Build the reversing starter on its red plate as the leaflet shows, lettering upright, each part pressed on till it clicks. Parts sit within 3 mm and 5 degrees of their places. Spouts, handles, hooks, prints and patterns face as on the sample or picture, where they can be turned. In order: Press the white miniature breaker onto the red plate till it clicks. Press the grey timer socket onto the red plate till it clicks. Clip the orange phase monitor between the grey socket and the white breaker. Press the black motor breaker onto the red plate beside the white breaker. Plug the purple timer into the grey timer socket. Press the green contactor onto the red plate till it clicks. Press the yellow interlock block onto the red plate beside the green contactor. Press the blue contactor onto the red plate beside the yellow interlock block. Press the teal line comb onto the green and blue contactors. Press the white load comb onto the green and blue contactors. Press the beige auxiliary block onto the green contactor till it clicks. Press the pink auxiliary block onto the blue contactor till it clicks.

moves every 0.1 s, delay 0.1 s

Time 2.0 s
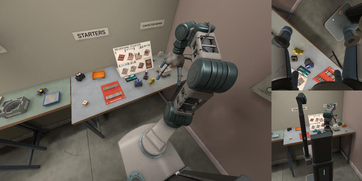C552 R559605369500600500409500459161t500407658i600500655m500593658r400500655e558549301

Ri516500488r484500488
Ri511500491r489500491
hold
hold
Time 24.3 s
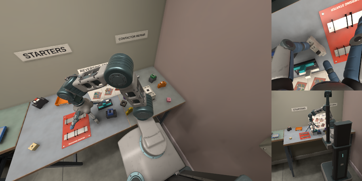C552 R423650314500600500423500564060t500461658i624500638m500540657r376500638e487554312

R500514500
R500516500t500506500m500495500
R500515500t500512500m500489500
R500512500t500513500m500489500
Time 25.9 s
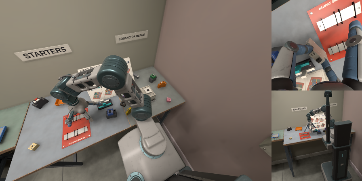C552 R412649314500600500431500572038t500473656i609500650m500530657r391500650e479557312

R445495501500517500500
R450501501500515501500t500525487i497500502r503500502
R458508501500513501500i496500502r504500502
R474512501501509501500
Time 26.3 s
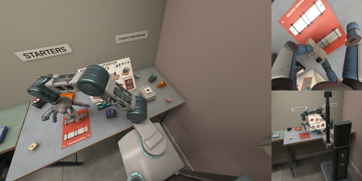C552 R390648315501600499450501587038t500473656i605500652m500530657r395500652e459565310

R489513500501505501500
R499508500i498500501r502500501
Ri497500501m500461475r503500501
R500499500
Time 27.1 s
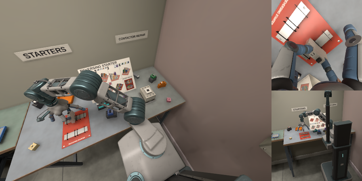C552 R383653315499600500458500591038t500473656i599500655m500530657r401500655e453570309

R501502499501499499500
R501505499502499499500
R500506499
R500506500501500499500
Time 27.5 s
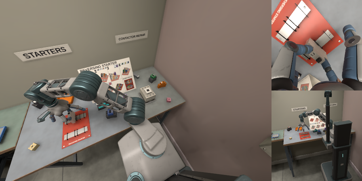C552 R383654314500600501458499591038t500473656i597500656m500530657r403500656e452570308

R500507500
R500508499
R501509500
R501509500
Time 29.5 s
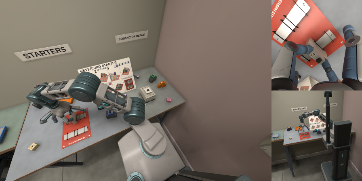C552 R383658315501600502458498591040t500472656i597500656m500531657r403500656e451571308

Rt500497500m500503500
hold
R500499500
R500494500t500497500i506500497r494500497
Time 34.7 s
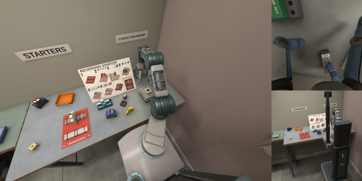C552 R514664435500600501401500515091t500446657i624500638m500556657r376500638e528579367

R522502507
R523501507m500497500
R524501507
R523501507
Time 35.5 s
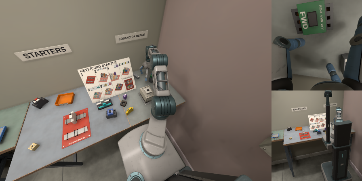C552 R532664440500600500401500515089t500446657i624500638m500554657r376500638e536583370

R502491501500503500500t500497500m500503500
R495491501500508499500
R491493502500513499500t500497500
R488497503500516500500
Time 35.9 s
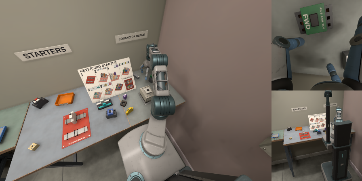C552 R532661441500600500403500523094t500444657i624500638m500556657r376500638e536583370

R488499504500517500500
R488500504500517500500
R487500504500516500500
R487500503500516500500
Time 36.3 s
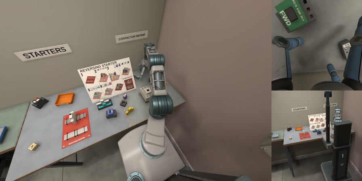C552 R527661443500600500412500547095t500443657i624500638m500557657r376500638e532584371

R488501503500516500500
R489501503500514500500
R491500503500510500500
R495500501500505500500
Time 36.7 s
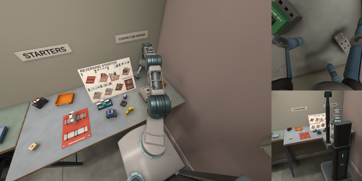C552 R522661444500600500424500565095t500443657i624500638m500557657r376500638e528586373

R498500500
hold
hold
R497500497500496500500
R494500493500492500500e503494494
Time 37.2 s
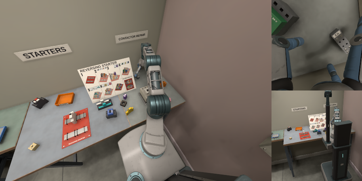C552 R521661444500600500426500567095t500443657i624500638m500557657r376500638e527587373

R491500490500487500500e503492492
R491499489500484501500e501489492
R490500488500482501500e500488492
R490500489500482500500
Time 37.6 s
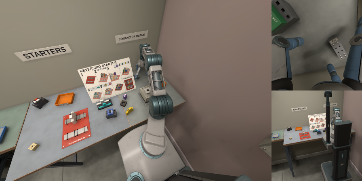C552 R517661440500600500415500553095t500443657i624500638m500557657r376500638e528583370

R491500488500482500500
R490500489500483500500
R490499488500483500500
R490500489500483500500
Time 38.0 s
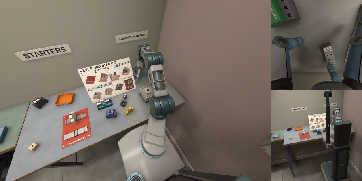C552 R514661436500600500405500532095t500443657i624500638m500557657r376500638e527579366

R492505491500486500500
R494511493500491500500
R497515496500495500500
R499517499
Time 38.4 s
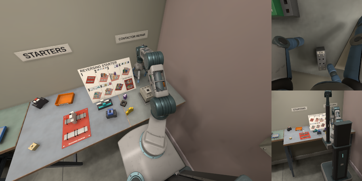C552 R510663432500600501400500509095t500443657i624500638m500557657r376500638e527577364

R500516500
R501513501
R505507502
R510502505
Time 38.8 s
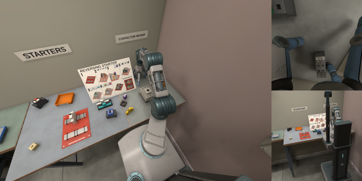C552 R510670431500600500400500507095t500443657i624500638m500557657r376500638e526579366

R515500507
R517500508
R518500508
R518500508
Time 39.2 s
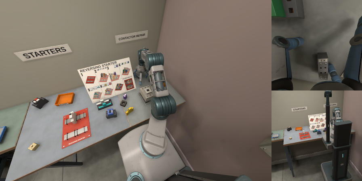C552 R515670434500600501400500507096t500443657i624500638m500557657r376500638e529581367

R518500508
R518500508
R518500508
R517500508
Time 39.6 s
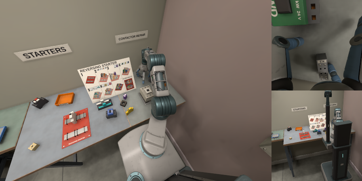C552 R523670438500600501400500507096t500443657i624500638m500557657r376500638e532583369

R515500507
R512499506
R507493503
R501487501
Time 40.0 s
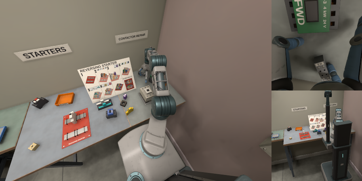C552 R529670441500600500400500507096t500443657i624500638m500557657r376500638e535586371

R498480499500501500500
R497479499499503500500
R495485501500510500500
R493492502500516500500
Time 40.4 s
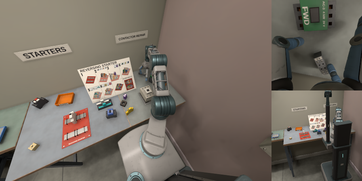C552 R529663441500600500400500509096t500443657i624500638m500557657r376500638e535583370

R493497503500519500500
R492499505500519500500
R492501505500519500500
R491500505500519500500
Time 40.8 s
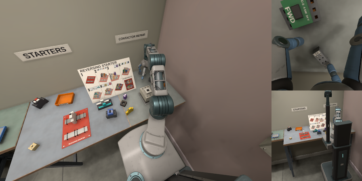C552 R526661442500600501406500534096t500443657i624500638m500557657r376500638e532584371

R492500504500520500500
R492500504500519500500
R493500504500517500500
R493500504500513500500
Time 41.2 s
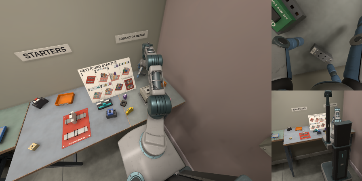C552 R523661444500600500420500560096t500443657i624500638m500557657r376500638e529586372

R496500503500508500500
R498500501
hold
hold
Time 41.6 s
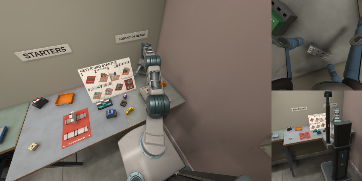C552 R521661445500600500429500570096t500443657i624500638m500557657r376500638e527587373

R498501502500495500500
R496502504500490500500
R494504505500487500500
R494505504500486500500
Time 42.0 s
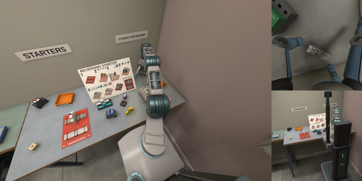C552 R520661446500600500424500565096t500443657i624500638m500557657r376500638e527589374

R496509503500490500500
R498513502500495500500t500506500m500494500
R499513501t500512500m500488500
R500510500t500512500m500488500
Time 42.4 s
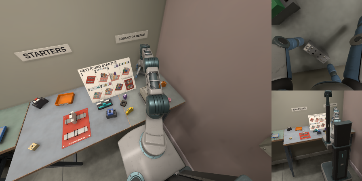C552 R518665447500600500415500553094t500444657i624500638m500556657r376500638e525592376

R500506500500500500500t500503500m500497500
Rt500506499i499500501m500489498r502500502
Rt500517495i496500503m500471491r505500505
Rt500528490i493500506m500457482r507500506
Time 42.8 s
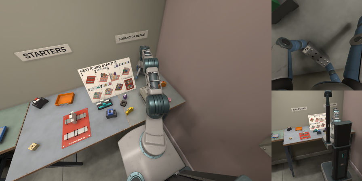C552 R518668447500600500415500553077t500452657i624500638m500548657r377500638e525594376

R500499499t500528490i493500506r507500505
R500493500t500530490i493500505m500455481r507500505
R501486498t500529490i493500505r507500505e503495497
R502478487i493500505r507500505e508476487
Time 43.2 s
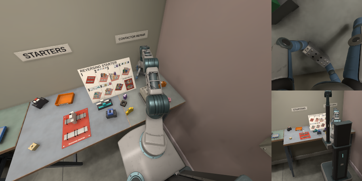C552 R518667447500600500415500553073t500455656i616500645m500547657r385500645e525593376

R504472473i493500505m500455480r507500505e512458476
R505469461i493500505r507500504
R505471454i493500504r507500504
R502473451i496500502r507500504
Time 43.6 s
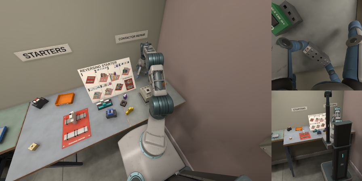C552 R519656437500600501415500553073t500455656i608500651m500547657r393500651e530578367

R498473450r507500504
R492475450i497500502
R487478451499502500500i496500502
R481481452499506500500
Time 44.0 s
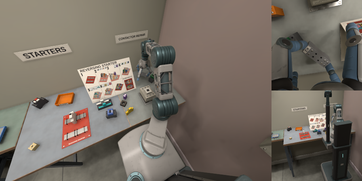C552 R519645416500600501415499553073t500455656i603500653m500547657r401500655e534561348

R476483452498510500500
R470486454498511500500
R466489457499511500500i498500501
R462493460499512500500
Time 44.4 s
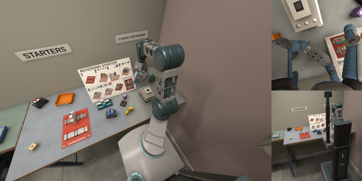C552 R511639399500600501421499561073t500455656i600500655m500547657r402500656e534552331

R458495462499512501500
R455498465499511501500e492497488
R454500467499511500500
R453502470499512500500
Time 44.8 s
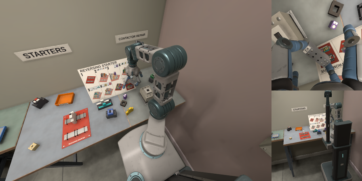C552 R493636380500600501434499575073t500455656i598500656m500547657r402500656e531550322

R451503471499512501500
R451503471499511501500
R453503471499511501500
R452503472500512500500
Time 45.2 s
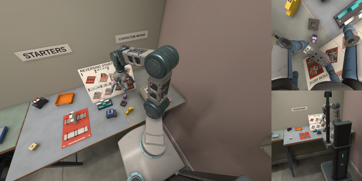C552 R473637367500600500448500586073t500455656i598500656m500547657r402500656e523550320

R452503472500511500500
R452503471500508501500
R453503471500504501500
R453504472
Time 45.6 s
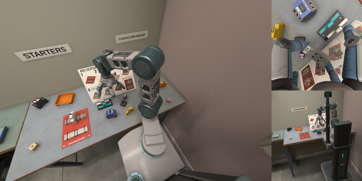C552 R452639354500600500462500593073t500455656i598500656m500547657r402500656e512550320

R452504472
R452504472
R453503472
R453504472
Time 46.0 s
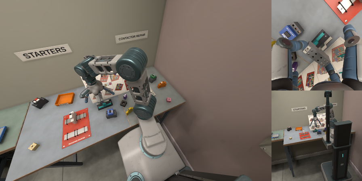C552 R432640342500600500463500593073t500455656i598500656m500547657r402500656e496552318

R454505472e463511495
R455508472
R456512474
R459518476
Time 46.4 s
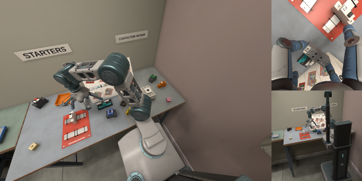C552 R412643330500600500463500593073t500455656i598500656m500547657r402500656e480556315

R464525478
R474532484
R484535490
R493529496
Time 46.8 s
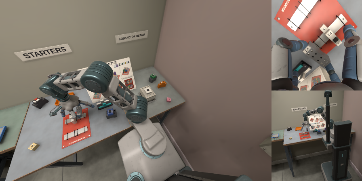C552 R397653321500600500463500593073t500455656i598500656m500547657r402500656e464562312

R498519500
R501509501
hold
hold
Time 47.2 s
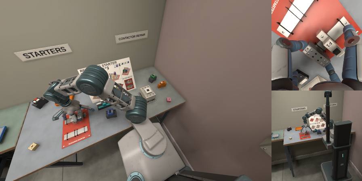C552 R395662319500600500463500593073t500455656i598500656m500547657r402500656e460566312

R500499500
hold
R499502501
R499505502500500501500
R499507502
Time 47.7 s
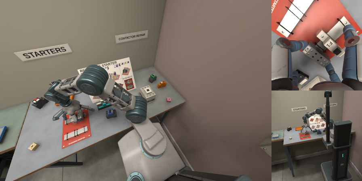C552 R395662319499600500463500593073t500455656i598500656m500547657r402500656e460566312

R500507501
R500508500
R500509500
R500510500
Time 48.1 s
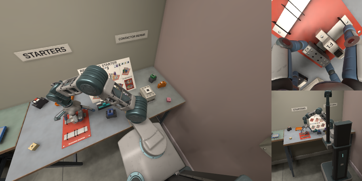C552 R394666320499600500463499593073t500455656i598500656m500547657r402500656e459567312

R500510500
R500513500
R500515500
R500515500
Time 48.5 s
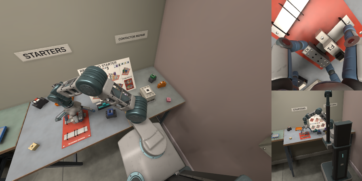C552 R394667320498600500463499593073t500455656i598500656m500547657r402500656e457567312

hold
hold
R500505500
R500502500
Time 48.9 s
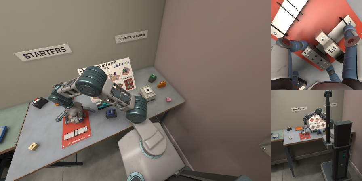C552 R394669320498600500463499593073t500455656i598500656m500547657r402500656e457568312

R500499500
R500498500
R500497500
hold
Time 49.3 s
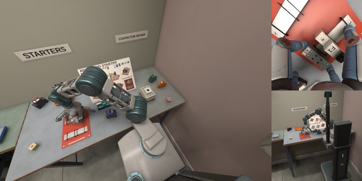C552 R395668320499600500463499593073t500455656i598500656m500547657r402500656e458567312

hold
hold
R500498500500500501500
R500495500
